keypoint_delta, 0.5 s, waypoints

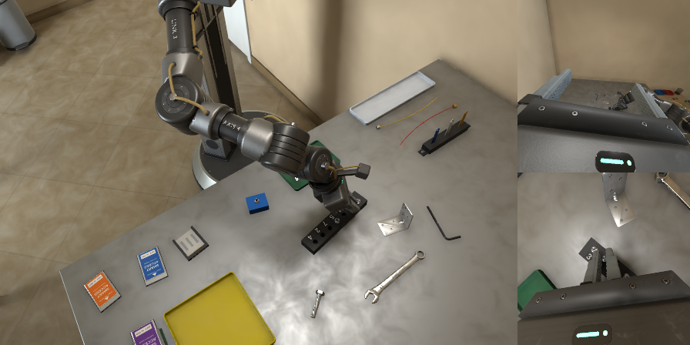R 144 826 507, 51 86 3, 7 -1 -100, 10. L 166 315 966, 37 7 -93, -93 3 -37, 110. Camera 862, -8 80 60, 100 9 0

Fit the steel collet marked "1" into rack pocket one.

R487476489501500489500500509 L500500500
